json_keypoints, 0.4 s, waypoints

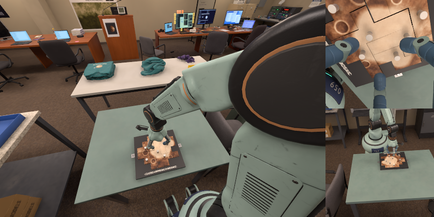R 324 101 113, 3 0 -100, 48 -88 1, 58, tips 0 -38 147, 32 18 146, -32 19 146. Base. Camera 48 180 663, 65 -26 -71, -37 -93 0
{"arm": {"points": [320.1, 101.2, 232.9, 305.4, 135.6, 112.3, 342.7, 67.0, 113.5], "thumb": [0.0, -37.5, 146.7], "index": [31.9, 18.3, 146.4], "middle": [-31.7, 18.5, 146.2]}, "base": [0.0, 0.0, 0.000]}

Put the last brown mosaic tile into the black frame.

{"arm": {"points": [379.4, 68.2, 293.3, 363.9, 102.7, 172.7, 401.6, 33.4, 173.9], "thumb": [0.0, -38.0, 146.5], "index": [32.5, 18.8, 146.3], "middle": [-32.3, 19.0, 146.1]}, "base": [0.0, 0.1, 0.000]}
